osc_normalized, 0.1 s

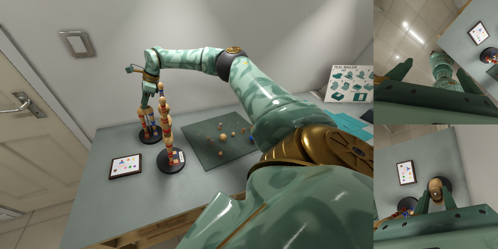R 636 -282 217, 20 36 -91, 87 -49 0, 32. L 418 200 380, 0 0 -100, 0 -100 0, 110. Base. Head -46 42. Camera 136 -60 550, 52 -53 -67, -72 -70 0

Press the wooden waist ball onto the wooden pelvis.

[0.000, 0.000, 0.000, 0.000, 0.000, 0.000, 0.97, 0.000, 0.000, 0.000, 0.000, 0.000, 0.000, -1.00, 0.000, 0.000, 0.000, 0.000, 0.000]
